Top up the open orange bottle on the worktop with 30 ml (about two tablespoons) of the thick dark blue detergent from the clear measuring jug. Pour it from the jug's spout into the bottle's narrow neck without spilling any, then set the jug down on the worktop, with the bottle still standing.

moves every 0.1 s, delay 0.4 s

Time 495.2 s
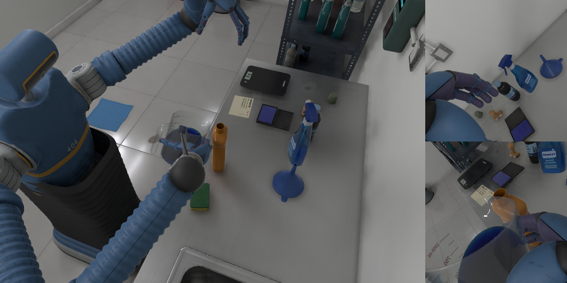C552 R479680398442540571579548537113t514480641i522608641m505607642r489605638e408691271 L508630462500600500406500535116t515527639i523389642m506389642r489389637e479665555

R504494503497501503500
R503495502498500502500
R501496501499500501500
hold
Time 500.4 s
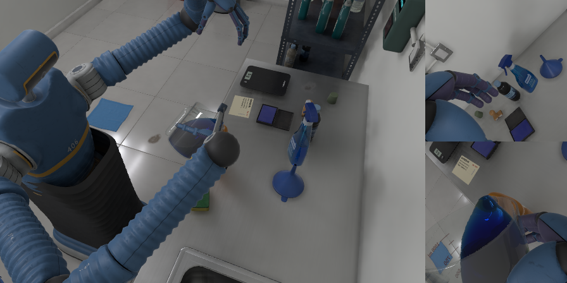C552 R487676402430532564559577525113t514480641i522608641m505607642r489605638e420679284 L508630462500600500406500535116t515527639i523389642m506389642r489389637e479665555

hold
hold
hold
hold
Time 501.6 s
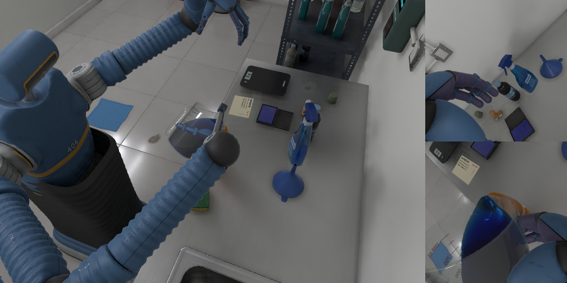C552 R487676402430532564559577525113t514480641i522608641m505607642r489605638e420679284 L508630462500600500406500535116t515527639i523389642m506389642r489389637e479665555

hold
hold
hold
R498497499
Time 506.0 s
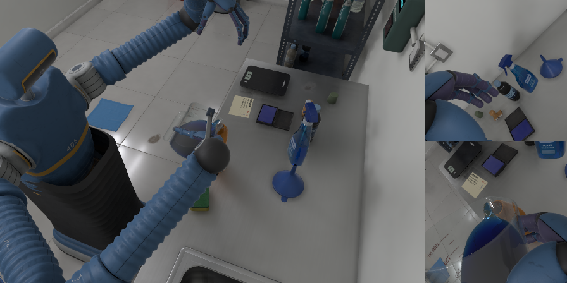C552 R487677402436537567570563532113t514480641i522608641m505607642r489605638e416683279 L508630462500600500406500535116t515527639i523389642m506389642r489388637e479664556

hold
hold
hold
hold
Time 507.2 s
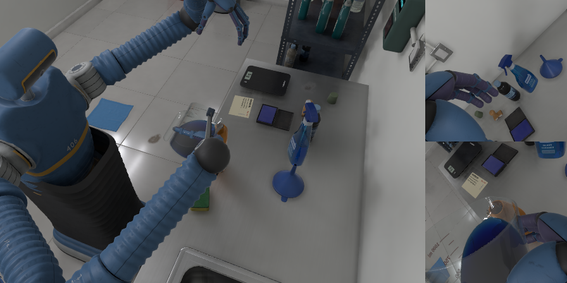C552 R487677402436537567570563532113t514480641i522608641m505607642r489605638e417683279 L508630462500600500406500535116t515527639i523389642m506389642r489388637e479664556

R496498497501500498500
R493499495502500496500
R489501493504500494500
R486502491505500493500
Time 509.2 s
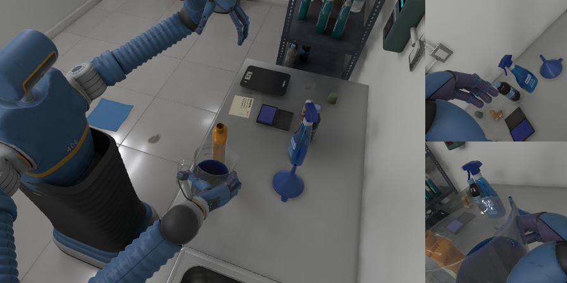C552 R504687367489545588599516504113t514480641i522608641m505607642r489605638e386699257 L508630462500600500406500535116t515527639i523389642m506389642r489388637e479665556

R538506467501516493500e504500502
R535510468501515494500i499463500r500492501e504502502
R528520474500512495500e504507502
R519530482500509497500e502512501
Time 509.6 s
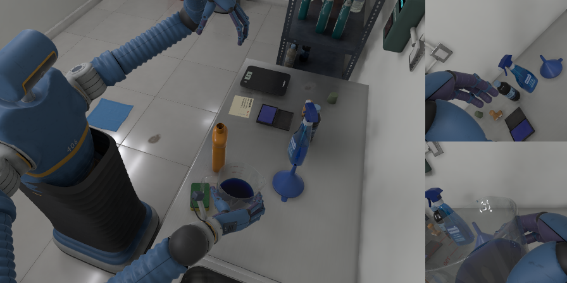C552 R520690354510545589598508484113t514480641i522608641m505607642r489605638e386699257 L508630462500600500406500535116t515527639i523389642m506389642r489388637e479665556

R509533491e502515501
R501531497e499515500
R497526500
R497522501500501500500
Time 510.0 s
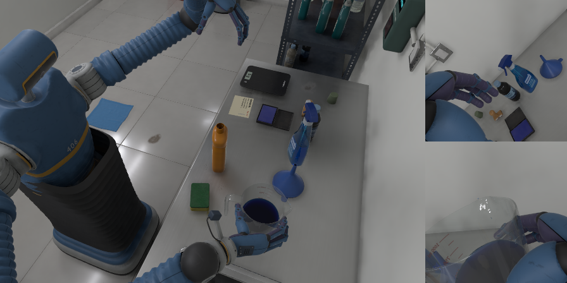C552 R536696341531543585594500465113t514480641i522608641m505607642r489605638e386700257 L508630462500600500406500535116t515527639i523389642m506389642r489388637e479665556

R498516502
R498511501
R498508501
R499508500
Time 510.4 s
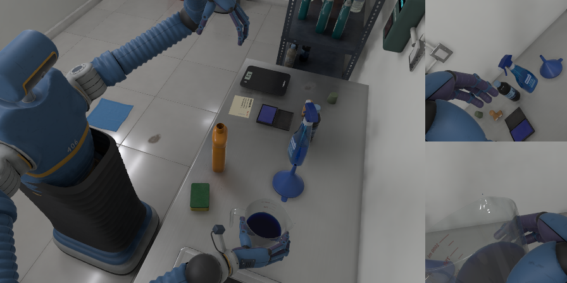C552 R539712338535542583592499461113t514480641i522608641m505607642r489605638e385707257 L508630462500600500406500535116t515527639i523389642m506389642r489388637e479665556

R499507500
R499505500
R498502501
hold
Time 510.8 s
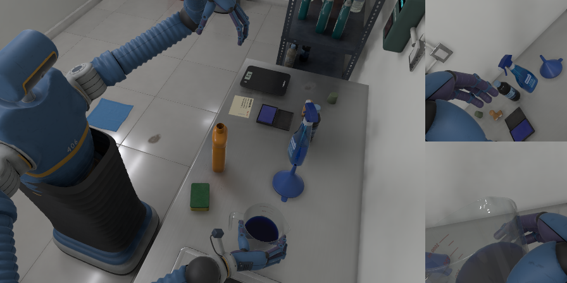C552 R538717339536542583592499461113t514480641i522608641m505607642r489605638e385708257 L508630462500600500406500535116t515527639i523389642m506389642r489388637e479665556

hold
R499497500
hold
hold
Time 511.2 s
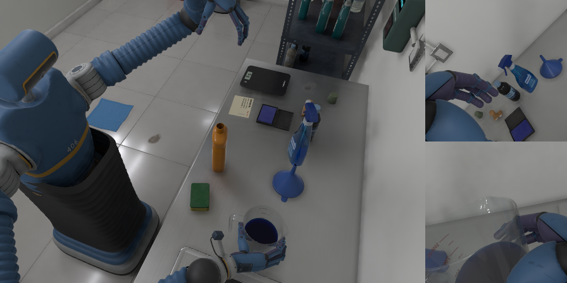C552 R538721339536542583592499461113t514480641i522608641m505607642r489605638e384710257 L508630462500600500406500535116t515527639i523389642m506389642r489388637e479665556

hold
hold
hold
hold
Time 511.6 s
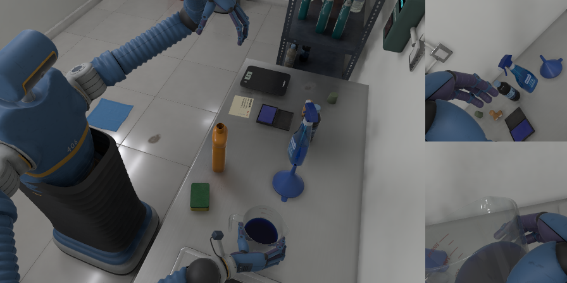C552 R539721339536542583592499461113t514480641i522608641m505607643r489604638e385710257 L508630462500600500406500535116t515527639i523389642m506389642r489388637e479665556

hold
R499498500t501528505i499470501m501482500r500494501
Rt500510503i500489502m500493501r500498500
Rt500499500i500500501m499500500r500501500
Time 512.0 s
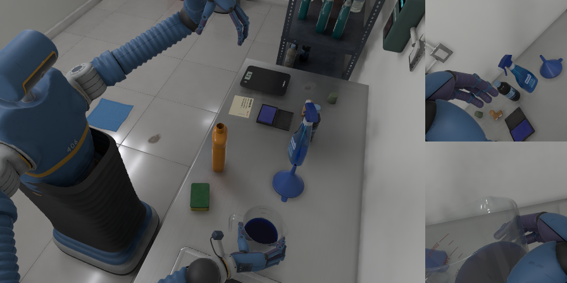C552 R539721339536542583592499461113t514480641i522608641m505607643r489604638e385710257 L508630462500600500406500535116t515527639i523389642m506389642r489388637e479665556

Ri500500501m499500500
Rt500501500i500499500m500500499
Rt501502501i500499500m501500500r500501500
Rt501500501i500501500m500502500r500502500
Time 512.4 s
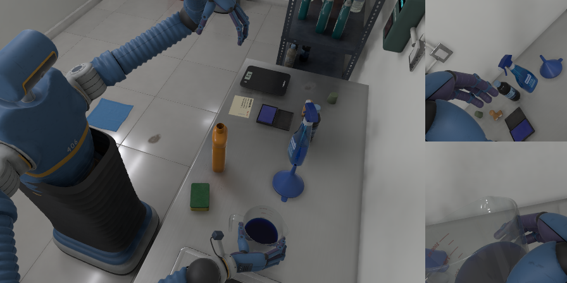C552 R539721339536542583592499461113t514480641i522609641m505608643r489605638e385710257 L508630462500600500406500535116t515527639i523389642m506389642r489388637e479665556

Rt501495499i500504499m500506498r500507499
Rt502491496i501507496m501510494r501510497
Rt502488494i501507496m501508495r501508497
Rt502491495i501503498m501503498
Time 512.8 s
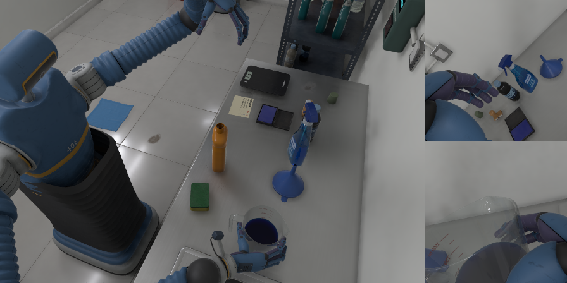C552 R539721339536542583592499461116t513475639i522612641m505610642r489607638e385710257 L508630462500600500406500535116t515527639i523389642m506389642r489388637e479665555

Rt500498499i500498501m500498501r500501499
Rm500497502
Rt499503501
Rt500503501
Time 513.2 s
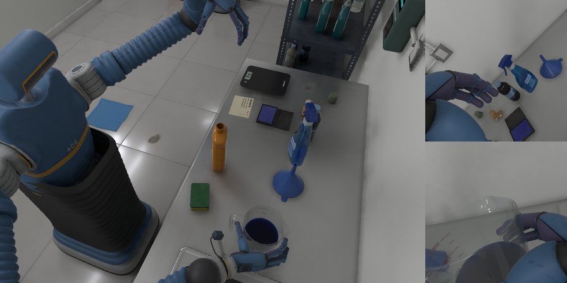C552 R539721339536542583592499461116t515467636i523618638m506619637r489616636e385710257 L508630462500600500406500535116t515527639i523389642m506389642r489388637e479665555

hold
R498498500
R497497495
R495496488
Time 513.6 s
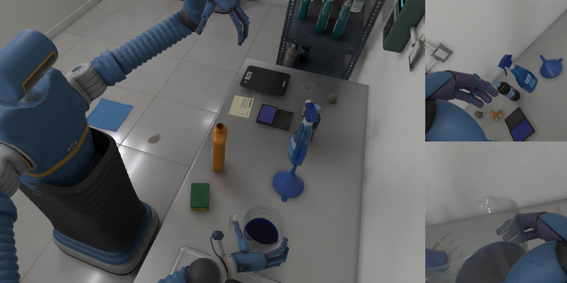C552 R539721339536542583592499461116t515465635i523617639m506617639r490617635e385710257 L508630462500600500406500535116t515527639i523389642m506389642r489388637e479665555

R492494481
R489492477
R487489473e484499493
R485485471
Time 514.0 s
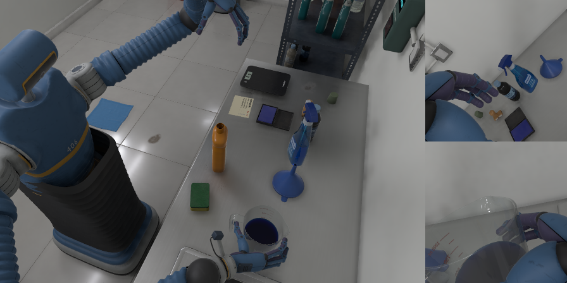C552 R538721338536542583592499461116t515467635i523616639m506617639r490617635e384710257 L508630462500600500406500535116t515527639i523389642m506389642r489388637e479665555

R484480468
R483476465
R483470465
R485466468
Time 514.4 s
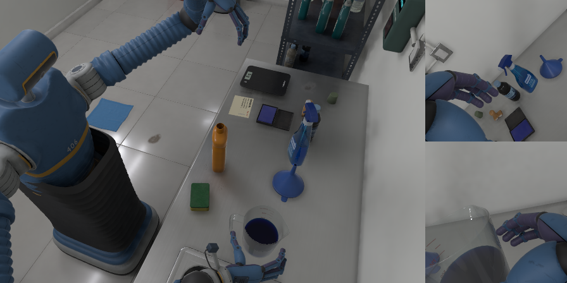C552 R534718327536542583592499461116t515467635i523616639m506617639r490617635e376709253 L508630462500600500406500535116t515527639i523389642m506389642r489388637e479665555

R487467474
R490472481e494493498
R493479488e497494499
R495485491e501497500
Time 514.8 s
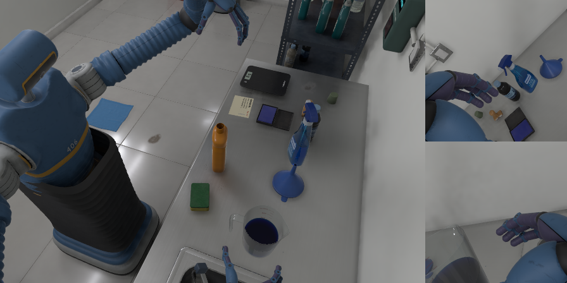C552 R527707313536542583592499461116t515467635i523616639m506617639r490617635e368708250 L507630462500600500406500535116t515527639i523389642m506389642r489388637e479665555

R497492495e501500500
hold
hold
hold
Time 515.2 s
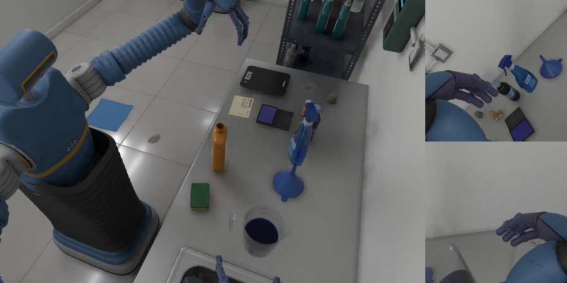C552 R524697305536542583592499461116t515467635i523616639m506617639r490617635e365705249 L507630462500600500406500535116t515527639i523389642m506389642r489388637e479665556

hold
hold
R500498501
R501498502
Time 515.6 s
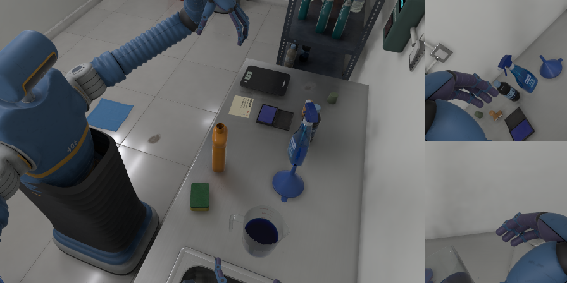C552 R523696304536542583592499461116t515467635i523616639m506617639r490617635e364705249 L508630462500600500406500535116t515527639i523389642m506389642r489388637e479665555

hold
hold
hold
hold
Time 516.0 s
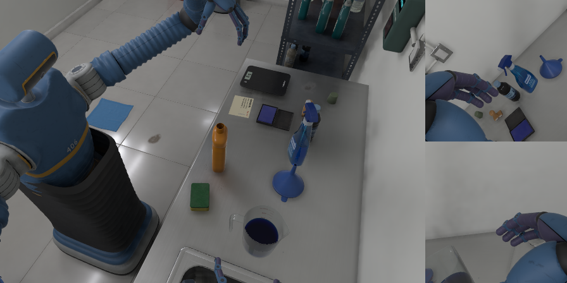C552 R523696304536542583592499461116t515467635i523616639m506617639r490617635e365705249 L507630462500600500406500535116t515527639i523389642m506389642r489388637e479665555

hold
hold
hold
hold
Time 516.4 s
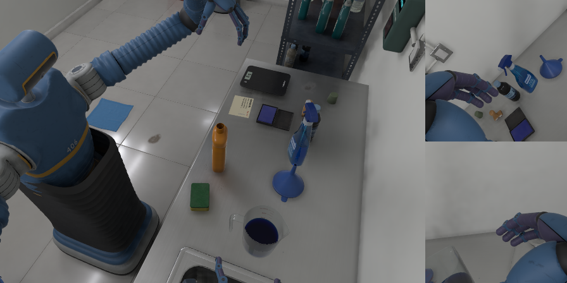C552 R524696304536542583592499461116t515467635i523616639m506617639r490617635e365705249 L507630462500600500406500535116t515527639i523389642m506389642r489388637e479665555

hold
hold
hold
hold
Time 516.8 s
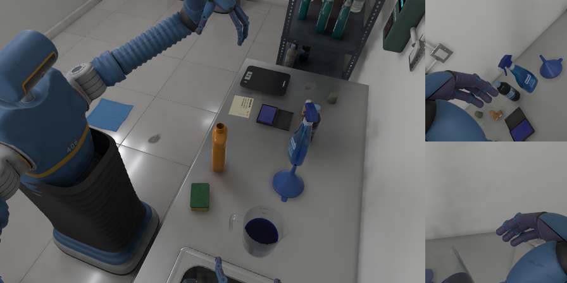C552 R524696304536542583592499461116t515467635i523616639m506617639r490617635e365705249 L507630462500600500406500535116t515527639i523389642m506389642r489388637e479665555

hold
hold
hold
hold
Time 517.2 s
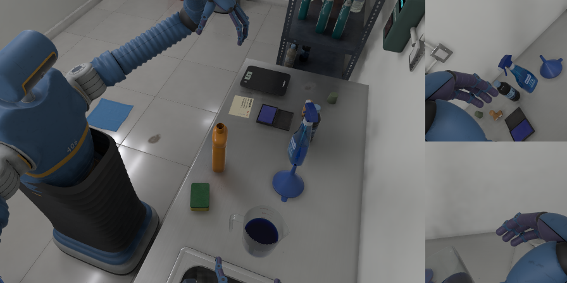C552 R524696304536542583592499461116t515467635i523616639m506617639r490617635e365705249 L507630462500600500406500535116t515527639i523389642m506389642r489388637e479665555

hold
hold
hold
hold
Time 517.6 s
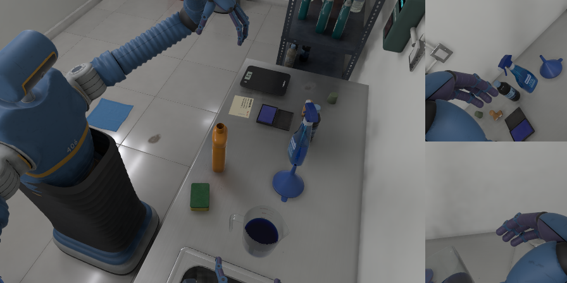C552 R524696304536542583592499461116t515467635i523616639m506617639r490617635e365705249 L507630462500600500406500535116t515527639i523389642m506389642r489388637e479665555

done
